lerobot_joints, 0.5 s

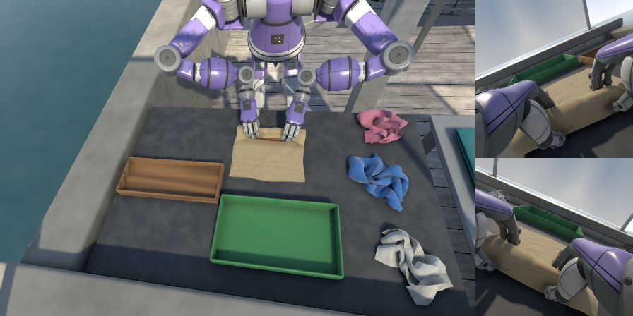R joints 102 47 -118 137 -1 -80 121, 418 -83 826, 23 22 -95, 97 -9 22, 29, tips 16 27 124, 21 69 125, 4 72 125, -13 69 122. L joints 92 43 -104 132 2 -72 105, 431 30 828, 20 -26 -95, -97 9 -23, 41, tips 15 -20 124, 21 -74 125, 4 -77 125, -13 -78 122. Torso joints 401. Base. Camera 1049 -38 1647, -52 -12 -85, -7 99 -11
{"right_j1.pos": 102.1, "right_j2.pos": 46.5, "right_j3.pos": -117.8, "right_j4.pos": 137.0, "right_j5.pos": -0.6, "right_j6.pos": -80.0, "right_j7.pos": 120.9, "right_grip.pos": 30, "right_thumb_x.pos": 15.6, "right_thumb_y.pos": 26.9, "right_thumb_z.pos": 123.8, "right_index_x.pos": 21.3, "right_index_y.pos": 69.5, "right_index_z.pos": 125.2, "right_middle_x.pos": 4.0, "right_middle_y.pos": 72.0, "right_middle_z.pos": 125.3, "right_ring_x.pos": -12.9, "right_ring_y.pos": 69.2, "right_ring_z.pos": 122.1, "left_j1.pos": 92.4, "left_j2.pos": 43.4, "left_j3.pos": -103.6, "left_j4.pos": 131.9, "left_j5.pos": 1.6, "left_j6.pos": -72.1, "left_j7.pos": 105.1, "left_grip.pos": 43, "left_thumb_x.pos": 15.2, "left_thumb_y.pos": -19.6, "left_thumb_z.pos": 124.0, "left_index_x.pos": 21.2, "left_index_y.pos": -74.3, "left_index_z.pos": 125.5, "left_middle_x.pos": 4.0, "left_middle_y.pos": -77.4, "left_middle_z.pos": 125.3, "left_ring_x.pos": -12.6, "left_ring_y.pos": -78.4, "left_ring_z.pos": 122.0, "t1.pos": 401.3, "forward.pos": 0.0, "left.pos": 0.0, "turn_left.pos": 0.0}

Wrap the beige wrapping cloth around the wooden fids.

{"right_j1.pos": 101.9, "right_j2.pos": 46.2, "right_j3.pos": -117.8, "right_j4.pos": 136.7, "right_j5.pos": -0.8, "right_j6.pos": -80.1, "right_j7.pos": 121.0, "right_grip.pos": 22, "right_thumb_x.pos": 15.6, "right_thumb_y.pos": 30.8, "right_thumb_z.pos": 122.8, "right_index_x.pos": 21.3, "right_index_y.pos": 65.9, "right_index_z.pos": 124.2, "right_middle_x.pos": 4.0, "right_middle_y.pos": 68.5, "right_middle_z.pos": 124.3, "right_ring_x.pos": -12.9, "right_ring_y.pos": 64.9, "right_ring_z.pos": 122.0, "left_j1.pos": 92.2, "left_j2.pos": 43.3, "left_j3.pos": -103.7, "left_j4.pos": 131.7, "left_j5.pos": 1.3, "left_j6.pos": -72.0, "left_j7.pos": 105.1, "left_grip.pos": 27, "left_thumb_x.pos": 15.4, "left_thumb_y.pos": -24.8, "left_thumb_z.pos": 123.3, "left_index_x.pos": 21.1, "left_index_y.pos": -72.0, "left_index_z.pos": 125.2, "left_middle_x.pos": 4.0, "left_middle_y.pos": -74.8, "left_middle_z.pos": 125.0, "left_ring_x.pos": -12.5, "left_ring_y.pos": -76.1, "left_ring_z.pos": 121.8, "t1.pos": 401.1, "forward.pos": -0.1, "left.pos": 0.0, "turn_left.pos": 0.0}
